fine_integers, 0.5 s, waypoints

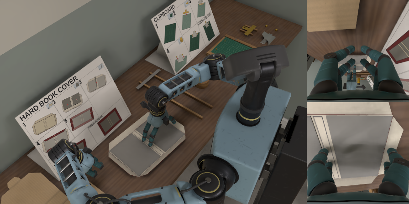R 399 -115 18, -2 -8 -100, -25 -96 9, 112, tips 19 -74 127, 19 73 127, -19 74 127, -19 -73 127. L 513 179 66, -12 -45 -88, 97 -25 0, 12, tips 19 14 131, 19 -14 131, -19 -14 131, -19 14 131. Base. Camera -27 714 1205, 32 -59 -74, -88 -48 0
39864,-11461,1752,30317,-3837,-85,11170,1857,-7374,12691,1857,7325,12677,-1857,7388,12663,-1857,-7323,12705,51347,17930,6591,22063,17115,-5493,1156,1857,1365,13130,1857,-1411,13115,-1857,-1410,13114,-1857,1418,13112,0,0,0

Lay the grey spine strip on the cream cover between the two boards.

40001,-11013,1661,30325,-3829,-70,11170,1857,-7367,12697,1857,7345,12665,-1857,7397,12654,-1857,-7297,12726,51332,17909,6606,22066,17118,-5487,1174,1857,1387,13137,1857,-1437,13152,-1857,-1437,13151,-1857,1445,13148,5,5,2
